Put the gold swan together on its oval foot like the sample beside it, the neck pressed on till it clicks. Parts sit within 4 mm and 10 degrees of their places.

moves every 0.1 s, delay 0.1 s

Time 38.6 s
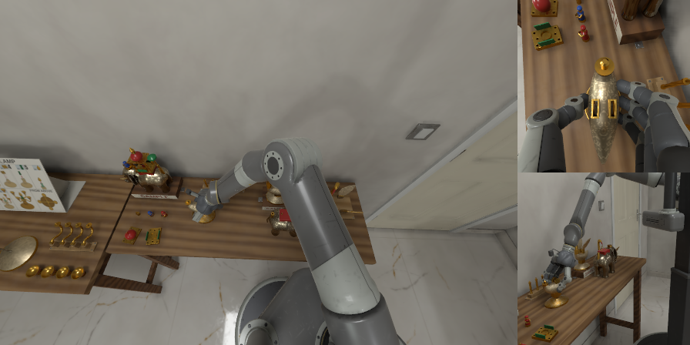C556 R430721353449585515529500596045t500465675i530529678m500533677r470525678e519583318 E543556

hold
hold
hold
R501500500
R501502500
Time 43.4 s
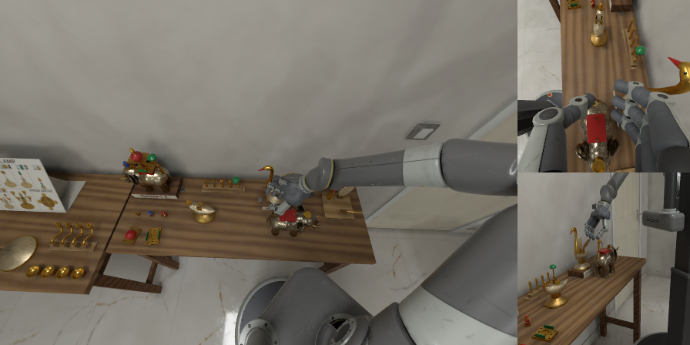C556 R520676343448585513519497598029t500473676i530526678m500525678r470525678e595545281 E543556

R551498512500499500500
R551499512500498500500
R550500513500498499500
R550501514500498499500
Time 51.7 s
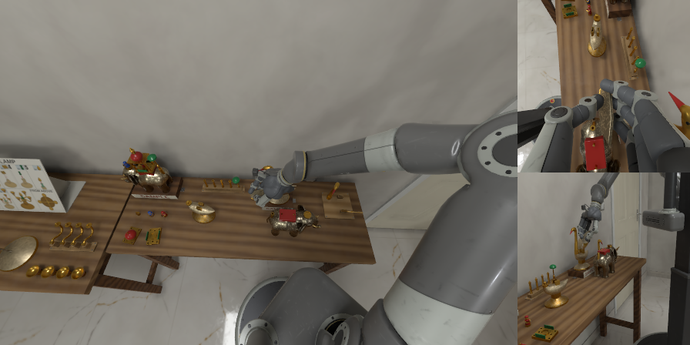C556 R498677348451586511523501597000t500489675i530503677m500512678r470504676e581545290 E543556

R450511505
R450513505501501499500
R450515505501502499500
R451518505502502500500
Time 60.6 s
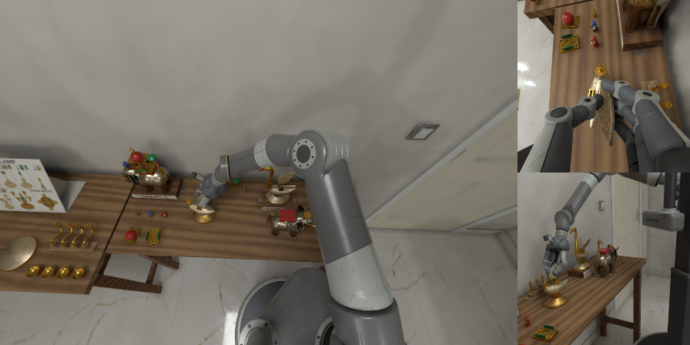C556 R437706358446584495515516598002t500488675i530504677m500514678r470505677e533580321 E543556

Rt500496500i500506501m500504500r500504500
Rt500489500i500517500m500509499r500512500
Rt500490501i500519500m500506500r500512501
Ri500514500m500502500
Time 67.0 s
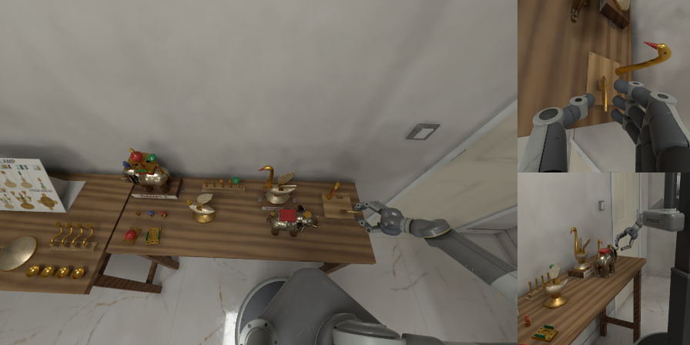C556 R621719344450569553505442581030t500472676i530525678m500526678r470526678e647609230 E543556

R488516513t500505500i500496500m500496500
R489514511t500505500i500495500m500496500r500495500
R491511508500500500500t500505500m500496500r500495500
R494508505t500505500i500495500m500496500r500495500
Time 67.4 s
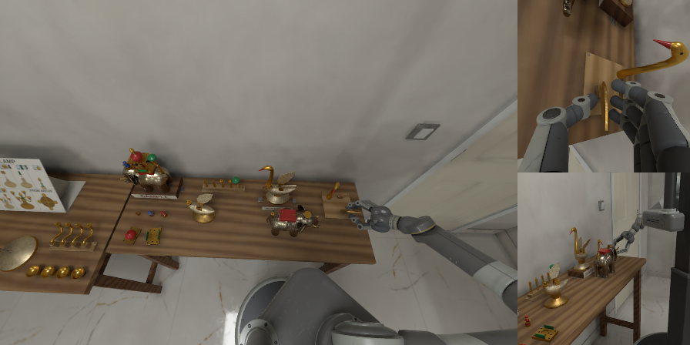C556 R616726349450569553505442581020t500478676i530520678m500521678r470520678e647615236 E543556

R496505504t500505500i500495500m500495500r500495500
Rt500505500i500495500m500496500r500495500
Rt500505500i500495500m500495500r500495500
Rt500505500i500495500m500495500r500495500
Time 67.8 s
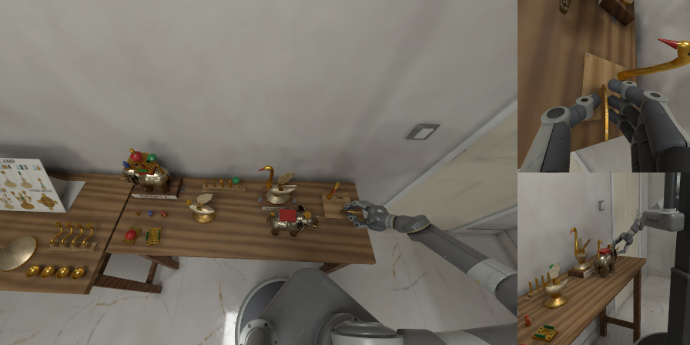C556 R615728350450569552505442581009t500483676i530515678m500516678r470514678e647617238 E543556

Rt500505500i500495500m500495500r500495500
R500500500t500505500i500495500m500495500r500495500
Rt500499500i500499500m500499500r500496500
Rt500507497i500497499m500497499r500498499
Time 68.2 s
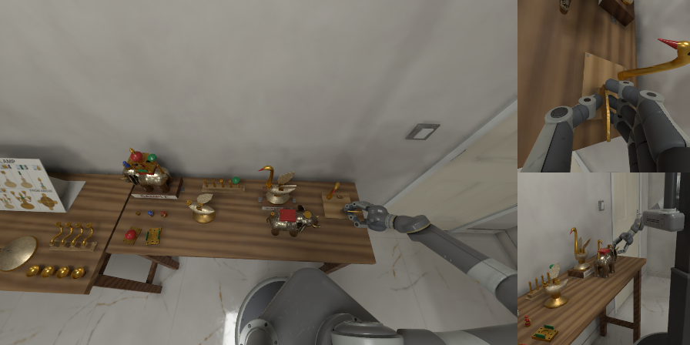C556 R615728350450569553505442581002t500487676i530511679m500512679r470509678e647617238 E543556

Rt500514493i500493497m500493497r500495497
Rt500520490i500490495m500491495r500493495
Rt500513494i500493497m500493497r500495498
Rm500493497r500495498
hold
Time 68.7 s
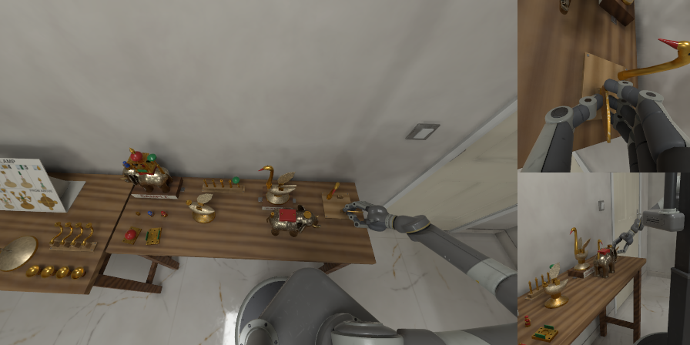C556 R615728350450569552505442581000t500488675i530509678m500512678r470508677e647617238 E543556

hold
R500498500
R500495500
R500491500
R499488500
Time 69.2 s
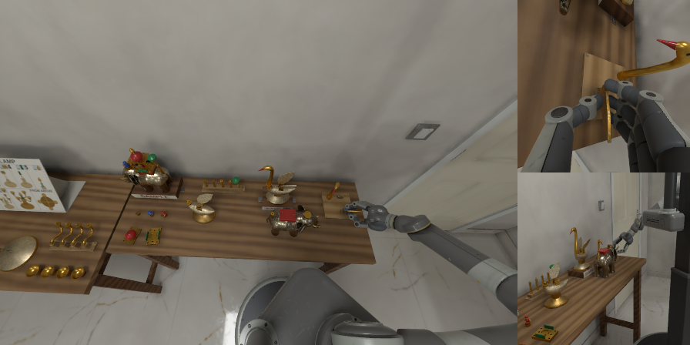C556 R615727350450569553505442581000t500488675i530509678m500512678r470508677e647616238 E543556

R497480502500501500500
R495471504499502500500t500514494i500493497m500491497r500493498
R491463507499502500500t500516493i500492497m500490496r500493497
R486458509499503500500t500518492i500491496m500489496r500492497
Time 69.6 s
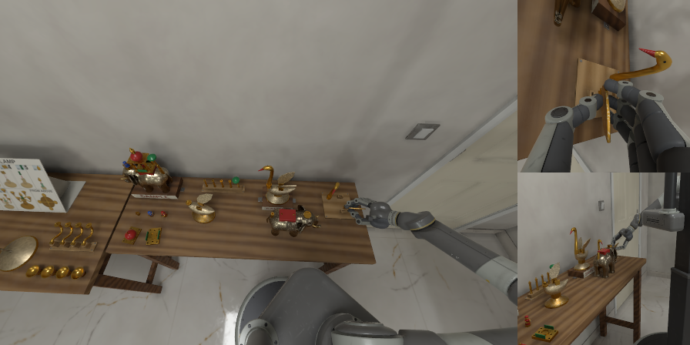C556 R614718351451569553507443582000t500488675i530509678m500512678r470508677e646608238 E543556

R481455509499503500500
R477454509500503500500
R472455508500503500500
R468458508499502500500
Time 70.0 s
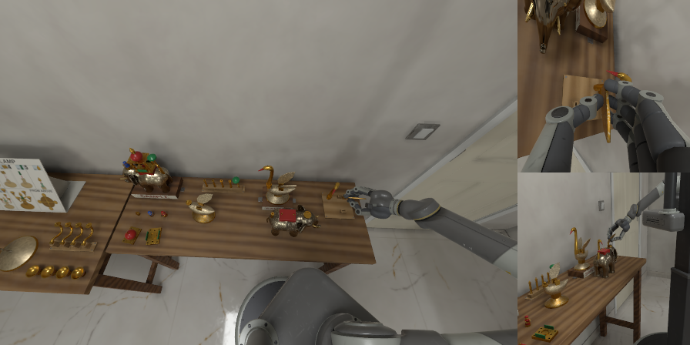C556 R606699355454570555511443582000t500489675i530509678m500512678r470508678e643590239 E543556

R464462507499502500500
R460465505500502500500
R457469504500502500500
R455472503500502500500
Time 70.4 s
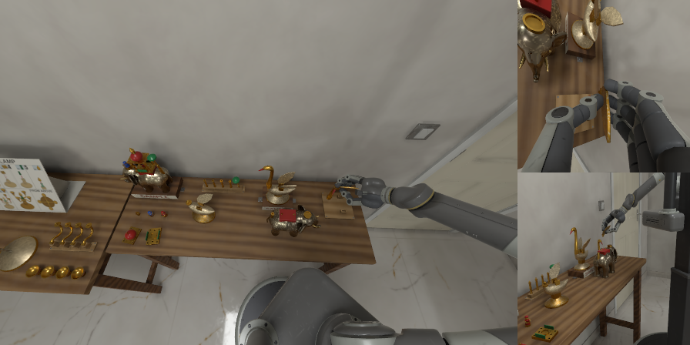C556 R590681358457571555513444582000t500489675i530509678m500512678r470508678e635571243 E543556

R452476502500502500500
R451480501
R450483500499501501500
R448486499499502501500
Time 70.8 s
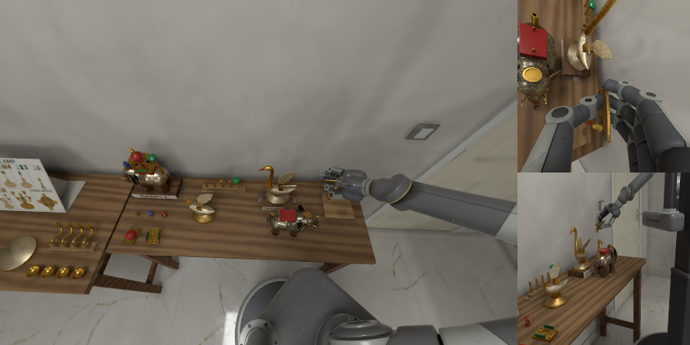C556 R569670359459572556515445582000t500489675i530509678m500512678r470508678e624557250 E543556

R447489498500502500500
R447491497
R447494497500501500500
R447496497
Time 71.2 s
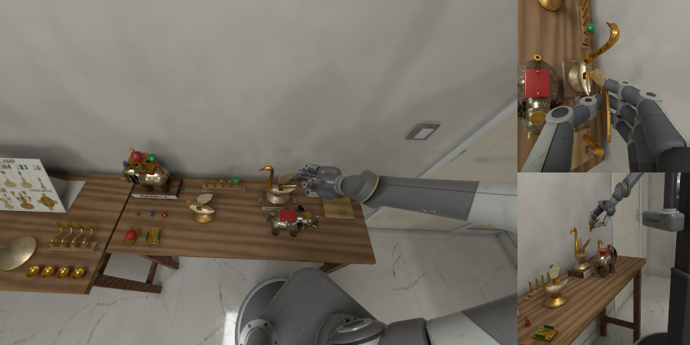C556 R546665359460572557518445582000t500489675i530509678m500512678r470508678e610546260 E543556

R447499496500501500500
R447501494499502500500
R448502494
R449504494500501500500e461495525
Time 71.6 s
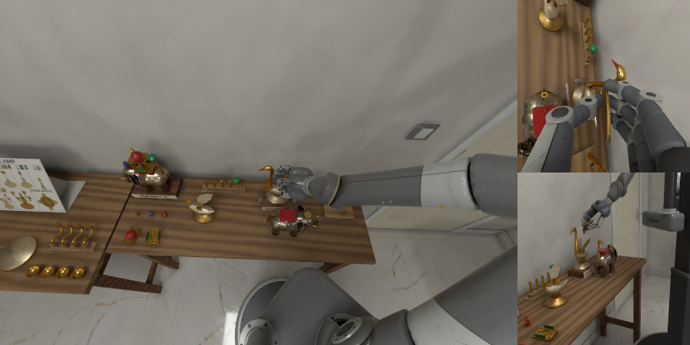C556 R521665357462573557520446582000t500489675i530509678m500512678r470508678e592539272 E543556

R451506494500501500500e463499525
R452507493500501500500e462501524
R452508493500501500500e462504524
R452510492e462508524
